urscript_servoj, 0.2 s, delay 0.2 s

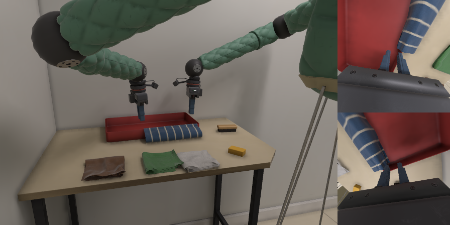R joints 77 37 -106 99 80 -64 12, 728 -113 100, -5 11 -99, 79 -60 -10, 22. L joints 66 35 -88 89 72 -74 -53, 810 127 98, 1 -8 -100, -95 32 -3, 20. Torso joints 866. Base. Camera -55 697 417, 73 -62 -28, -65 -76 0
servoj([1.3478, 0.6531, -1.8525, 1.7361, 1.3948, -1.1137, 0.2083]) # right
rq_move(203) # right
servoj([1.1592, 0.6164, -1.5440, 1.5576, 1.2647, -1.2829, -0.9304]) # left
rq_move(210) # left
set_torso([0.866])
set_base([0.000, 0.000, 0.0000])

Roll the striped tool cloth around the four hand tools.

servoj([1.3218, 0.7108, -1.8361, 1.8326, 1.2614, -1.0491, 0.4694]) # right
servoj([1.1182, 0.6620, -1.4845, 1.5748, 1.3216, -1.2386, -0.8132]) # left
rq_move(197) # left
